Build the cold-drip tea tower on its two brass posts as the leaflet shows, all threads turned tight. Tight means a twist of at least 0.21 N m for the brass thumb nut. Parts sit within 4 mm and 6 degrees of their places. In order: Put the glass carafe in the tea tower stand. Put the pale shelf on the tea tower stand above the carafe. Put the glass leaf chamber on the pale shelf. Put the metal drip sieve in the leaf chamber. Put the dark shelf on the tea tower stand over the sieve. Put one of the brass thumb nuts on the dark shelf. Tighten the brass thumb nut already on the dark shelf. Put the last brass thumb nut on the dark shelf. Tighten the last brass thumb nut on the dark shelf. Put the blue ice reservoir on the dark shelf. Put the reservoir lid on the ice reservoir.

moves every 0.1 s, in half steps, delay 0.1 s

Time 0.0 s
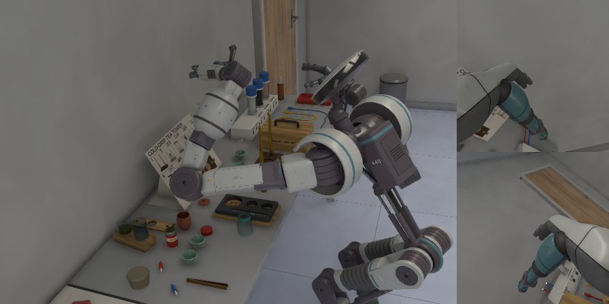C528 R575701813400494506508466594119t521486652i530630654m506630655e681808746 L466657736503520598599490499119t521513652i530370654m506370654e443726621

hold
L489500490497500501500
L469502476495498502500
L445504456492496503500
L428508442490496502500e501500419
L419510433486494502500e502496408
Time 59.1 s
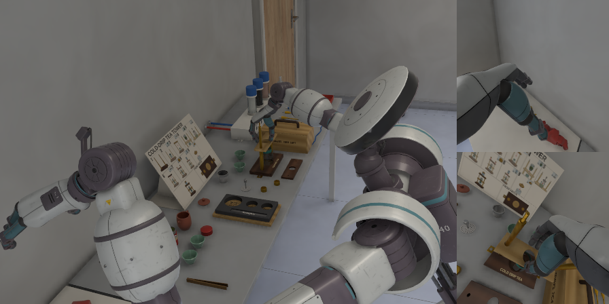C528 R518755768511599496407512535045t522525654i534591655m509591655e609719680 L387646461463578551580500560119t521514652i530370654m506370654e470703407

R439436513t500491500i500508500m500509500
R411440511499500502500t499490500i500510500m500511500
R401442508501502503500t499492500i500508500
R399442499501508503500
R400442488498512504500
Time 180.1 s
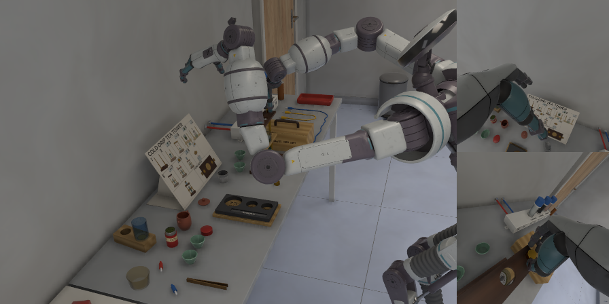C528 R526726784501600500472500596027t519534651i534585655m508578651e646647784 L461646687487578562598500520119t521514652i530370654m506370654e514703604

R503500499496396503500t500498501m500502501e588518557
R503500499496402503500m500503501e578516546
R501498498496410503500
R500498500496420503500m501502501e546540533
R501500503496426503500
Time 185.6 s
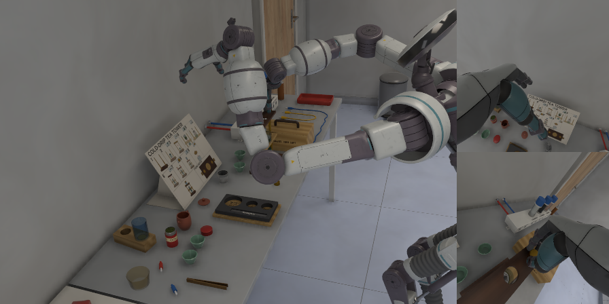C528 R525726784499600499495501600016t521540653i534572654m509580653e639656783 L461647687487578562598499521119t521514652i530370654m506370654e514703604

hold
R505498504499506497500
R504498506499536497500e467502476
R502498505499570497500
R503498504501592498500e424520440
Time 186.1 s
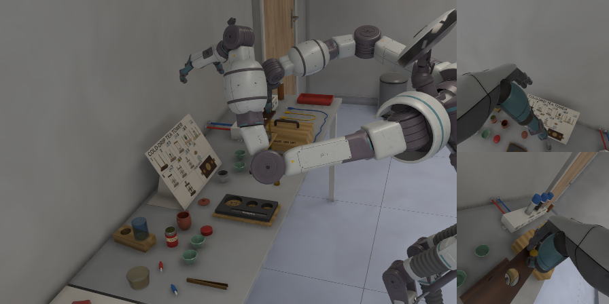C528 R525726784499600499512501599016t521539653i534572654m509579653e632657778 L461646687487578562598500521119t521514652i530370654m506370654e514703604

R503498504501592498500
R505498503501560498500
hold
hold
hold
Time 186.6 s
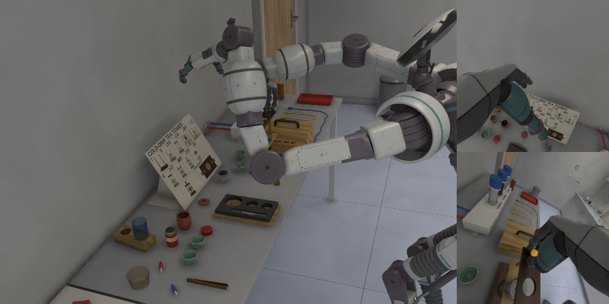C528 R525727784499600500559501581016t521539653i534572654m509580653e623661770 L461647687488578562598499521119t521514652i530370654m506370654e514703604

R504498502499538497500e473504469 Le499500502
R505498503498574499500e444508440
R504500500499582497500e440498425 Le499498502
R506500501499570497500e447488424
R507500499501562498500e450488423
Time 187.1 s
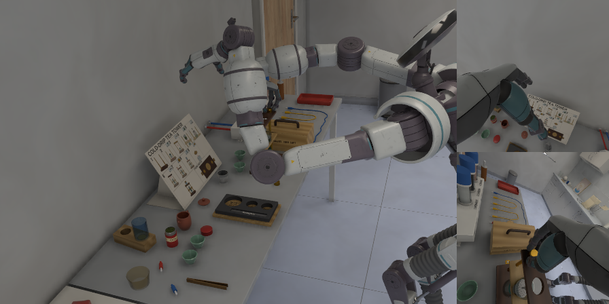C528 R525727785499600500588501548016t521539653i534572654m509579653e612661757 L461647687487578562598499521119t521514652i530370654m506370654e514703604

R505498498500540500500
Ri498490496e484496477
R504498497498502499500
R504498497
hold
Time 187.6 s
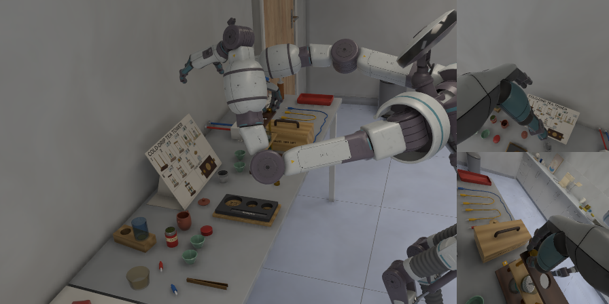C528 R525727785499600500597501525016t521539653i534572654m509579653e607660750 L461646687488578562598500520119t521514652i530370654m506370654e514703604

Rt502521493i498492497m500493497
R504496497498498499500t501508498i499497499m500497499
R504494497498494499500t500499500i500501500m500501500
R504494497498492499500e506496510
R504494497498488499500i500501500m500501500e511494514
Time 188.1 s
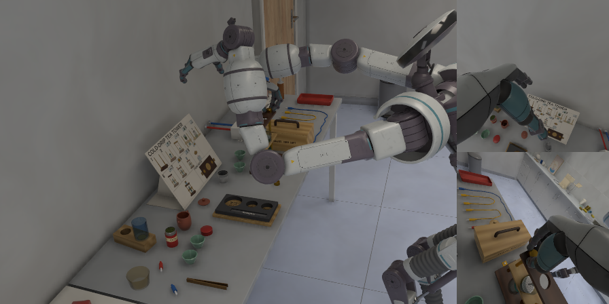C528 R526726785500600500596500528020t521536653i534573654m509580653e608660750 L461646687488578562598499520119t521514652i530370654m506370654e514703604

R502498496498472499500t500501500m500501500e524490529
R499500497500452500500t500500499i500502500m500503500e534482545
R501500498497424501500t499495499i500509499m500507500e560480575
R499498497497400501500t499494500i500513500m500507501e576474587
R499500497497388501500t500495500i500510500
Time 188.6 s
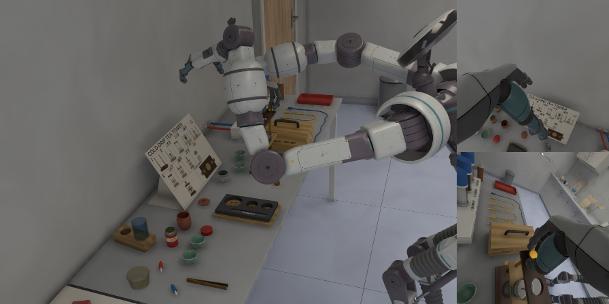C528 R526726785501600499571500570032t521532653i534581654m509586653e618656764 L461647687488578562598499520119t521514652i530370654m506370654e514704604

R499498497499384502500i500504501m500501501
R501502494499382502500t501500500m500499500
R501500494497382501500m500498500
R503500495497384501500e605490576
R504500497496384503500
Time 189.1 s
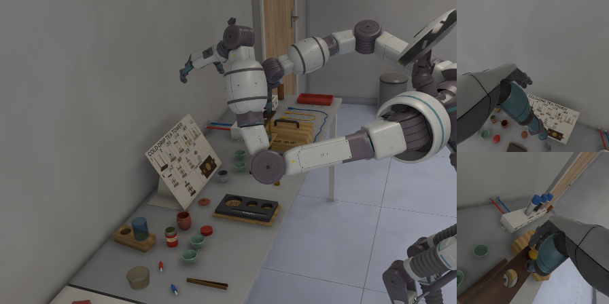C528 R525725784501600500479500598035t521530653i534585655m509587654e641649782 L461646687487578562598500520119t521514652i530370654m506370654e514703604

R504500495496386503500e603516569
R504502497496390503500
R502500496496400503500e575530547
R503502499498412504500
R501498498498420504500
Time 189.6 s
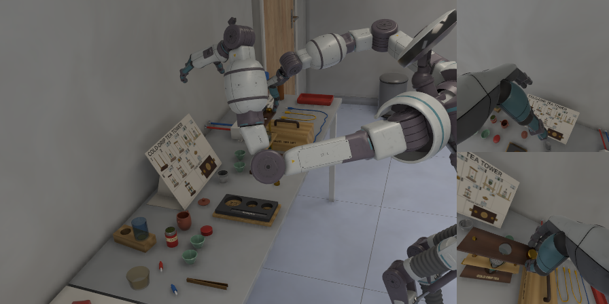C528 R526726784502600500414501551035t521530653i534585655m509586654e659654794 L461646687487578562598500520119t521514652i530370654m506370654e514703604

R503500499497424501500
R503500499497426501500
R501500498497426501500
R500500500499424502500e491590509
R498500499499422502500e471614500
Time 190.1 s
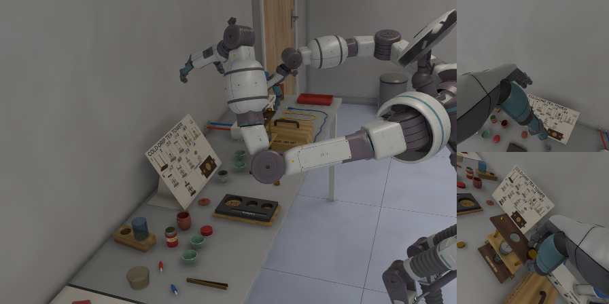C528 R526725784501600501402501482035t521530653i534585655m509586654e664671800 L461646687487578562598500520119t521514652i530370654m506370654e514703604

R499504502497420501500e453622487
R499504502497438501500e456592481
hold
R501498498500492500500
hold
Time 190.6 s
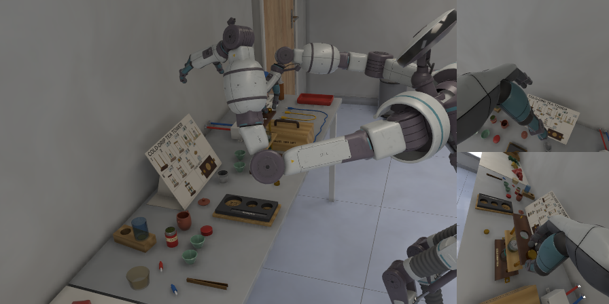C528 R526726784500600500417500444035t521530653i534585655m509586654e657689798 L461646687487578562598500520119t521514652i530370654m506370654e514703604

hold
hold
R499504502t500501500i500498500m500499500
R500506500501504498500t500504500i500495500m500496500
Ri500495500
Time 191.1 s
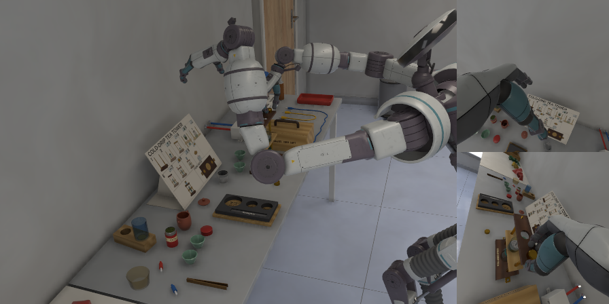C528 R527726784500600500417501445033t522531653i534584655m509585654e657689798 L461646687487578562598500521119t521514652i530370654m506370654e514703604

R501500498500506500500i500495500m500496500
R500500500500506500500t500503500i500495500m500496500
R500502500500508500500t500503500i500495500m500496500
R500500500500508500500t500503500i500494500m500496500
R500500500500512500500t500503500i500494500m500501500
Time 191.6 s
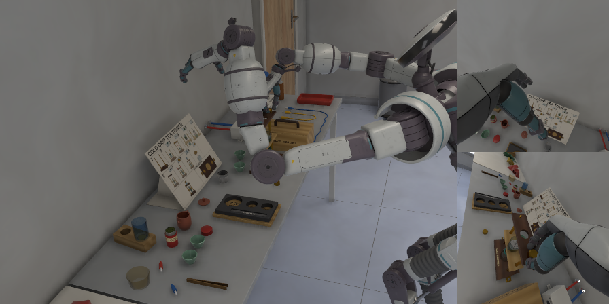C528 R527726784501600500413501450021t522536653i534576655m509580654e658688798 L461646687487578562598500520119t521514652i530370654m506370654e514703604

R500500500500518500500t500504500i500497500
R501500498500526500500t500508498i499496498m500495498
R501500498499532502500t502517495i498492497m500491497
R500500500499534502500t502511497i498495498m500493498
R500498500500524500500t502513497i498493498m500493498e517484506
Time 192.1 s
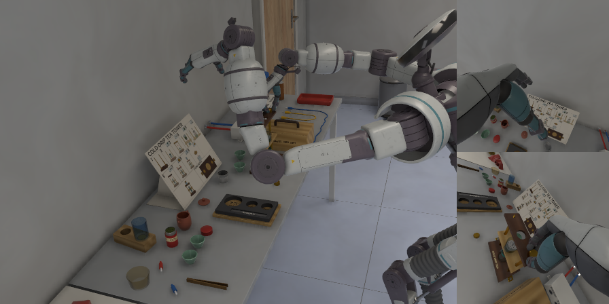C528 R527727784500600500405500468018t521538653i534573654m509579654e661687800 L461646687487578562598500520119t521514652i530370654m506370654e514703604

Rt502515495i498492497m500492497
Rt502517495i499491497m500491497
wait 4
R502496501
hold
hold
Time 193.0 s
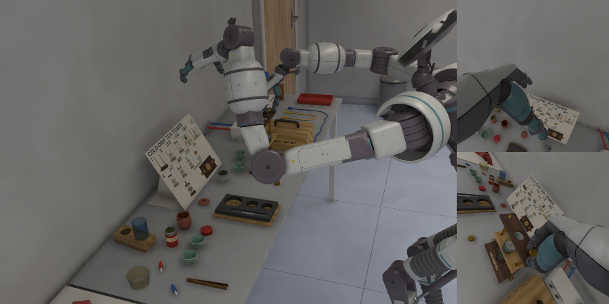C528 R527726784501600500403501475017t521539653i534573654m509580654e663685800 L461646687487578562598500521119t521514652i530370654m506370654e514703604

R500496500500530500500t503520493i497489496m499488495
R498496499500560500500t503517495i498491497m499490496
R498496499502578501500t502516495e504492502
R498496499502584501500t502519494i498490496m499489496e486522496
R497498501502576501500t502523492i497487495m499487495
